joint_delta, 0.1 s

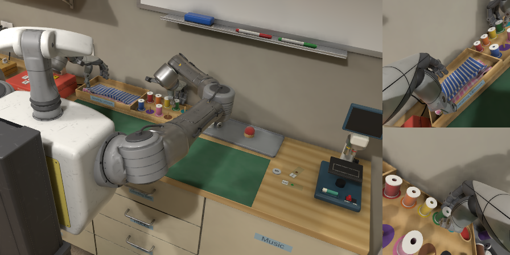R joints 83 28 -72 66 -133 66 -114, 789 5 48, 13 -1 -99, 99 -5 13, 21, tips 16 32 134, 25 68 135, 7 69 135, -11 64 132. L joints 101 83 -121 117 42 -26 75, 672 339 118, 13 -3 -99, -96 23 -14, 77, tips 11 -4 134, 25 -97 135, 6 -98 135, -12 -98 131. Torso joints 612. Base. Camera -465 -562 851, 77 30 -56, 40 -91 7

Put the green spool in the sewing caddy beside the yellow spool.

R500500500500500500500501t500499500i500501500m500501500r500500500 L500500500500500500500499t500499499i500500500m500500500r500500500 B500500500
